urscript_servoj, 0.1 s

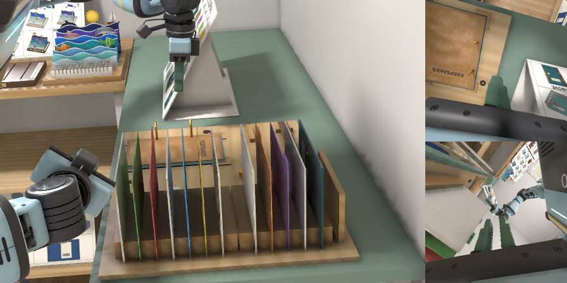R joints 1 61 1 138 132 -46 -48, 282 -156 177, 7 99 -11, -81 12 57, 14. L joints 106 71 -83 112 88 -91 41, 435 379 119, -9 0 -100, 0 100 0, 0. Torso joints 372. Base. Camera 446 -1199 628, 4 92 -38, 100 -6 -5
servoj([0.0110, 1.0693, 0.0172, 2.4138, 2.3040, -0.8032, -0.8461]) # right
rq_move(222) # right
servoj([1.8546, 1.2440, -1.4404, 1.9576, 1.5312, -1.5826, 0.7095]) # left
rq_move(255) # left
set_torso([0.372])
set_base([0.000, 0.000, 0.0000])

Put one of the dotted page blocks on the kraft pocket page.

servoj([0.1173, 1.1356, 0.0460, 2.3858, 2.3096, -0.8887, -0.8502]) # right
rq_move(254) # left
